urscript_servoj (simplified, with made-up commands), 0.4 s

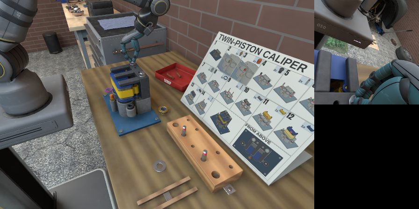R joints 19 33 15 81 13 96 -145, 435 -8 185, 1 0 -100, -75 66 -1, 3, tips 15 31 103, 19 43 104, 6 49 105. Torso joints 591. Base. Camera 252 -620 457, 33 72 -62, 90 -44 -3
servoj([0.3362, 0.5814, 0.2664, 1.4095, 0.2272, 1.6842, -2.5245])
rq_move(247)
set_thumb([0.015, 0.031, 0.103])
set_index([0.019, 0.043, 0.104])
set_middle([0.006, 0.049, 0.105])
set_torso([0.591])
set_base([0.000, 0.000, 0.0000])

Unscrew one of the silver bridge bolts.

servoj([0.2423, 0.6700, 0.3464, 1.3091, -0.0942, 1.8295, -2.9317])
rq_move(255)
set_thumb([0.014, 0.043, 0.098])
set_index([0.018, 0.038, 0.102])
set_middle([0.005, 0.041, 0.101])
set_base([0.000, 0.000, 0.0003])
